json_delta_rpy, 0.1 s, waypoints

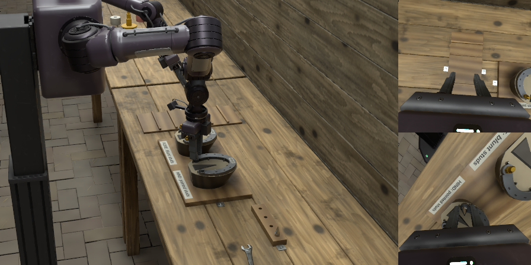R 401 -93 98, 0 -1 -100, 65 76 -1, 26. L 459 349 169, 43 -1 -90, 0 -100 1, 44. Camera -25 -1727 1029, 23 86 -45, 97 -25 2

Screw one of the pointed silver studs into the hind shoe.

{"right": {"position": {"x": 0.8, "y": 0.8, "z": -0.4}, "rotation": {"roll": 0.0, "pitch": 0.0, "yaw": -0.2}, "grip": 0.00}, "left": {"position": {"x": 0.3, "y": -0.4, "z": 0.8}, "rotation": {"roll": 0.2, "pitch": 0.4, "yaw": -0.8}}}
